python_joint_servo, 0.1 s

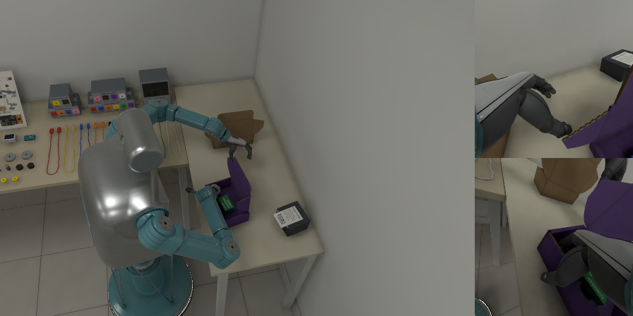R joints 56 21 -87 110 25 -66 65, 375 46 818, -13 12 -98, 86 52 -5, 33, tips 15 22 125, 22 71 126, 4 68 123. L joints 66 43 -68 99 51 -52 64, 572 129 936, -1 -44 -90, -100 2 0, 75, tips 15 -2 124, 21 -92 126, 4 -92 125. Torso joints 315. Base. Camera -21 -885 2387, 31 55 -78, 90 -42 6
right.servo_j([0.972, 0.366, -1.513, 1.920, 0.429, -1.158, 1.130])
right.gripper.move(0.033)
right.move_thumb(0.015, 0.022, 0.125)
right.move_index(0.022, 0.071, 0.126)
right.move_middle(0.004, 0.068, 0.123)
left.servo_j([1.151, 0.758, -1.187, 1.723, 0.899, -0.901, 1.114])
left.gripper.move(0.075)
left.move_thumb(0.015, -0.002, 0.124)
left.move_index(0.021, -0.092, 0.126)
left.move_middle(0.004, -0.092, 0.125)
torso.move(0.315)
base.move(0.000, 0.000, 0.000)

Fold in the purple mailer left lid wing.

right.servo_j([0.964, 0.366, -1.521, 1.900, 0.447, -1.147, 1.123])
right.gripper.move(0.040)
right.move_index(0.021, 0.072, 0.126)
right.move_middle(0.003, 0.081, 0.129)
left.servo_j([1.153, 0.757, -1.187, 1.719, 0.902, -0.901, 1.110])
left.move_thumb(0.015, -0.001, 0.124)
left.move_index(0.021, -0.092, 0.125)
left.move_middle(0.004, -0.093, 0.126)
